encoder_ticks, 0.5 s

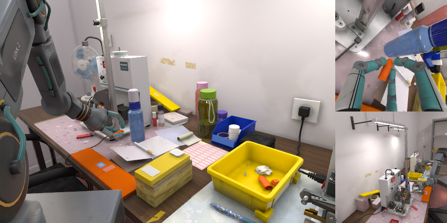R joints -105 51 104 103 -52 45, 85 599 74, 60 48 -64, 78 -54 32, 22, tips 0 -20 146, 15 9 145, -16 12 146. Torso joints 439. Camera 292 -183 406, -1 95 -32, 100 0 -5
857,2623,3235,3218,1457,2563,22,0,-20,146,15,9,145,-16,12,146,439

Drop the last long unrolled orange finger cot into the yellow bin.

959,2509,3404,3137,1471,2611,7,0,-18,146,15,8,145,-14,9,145,439
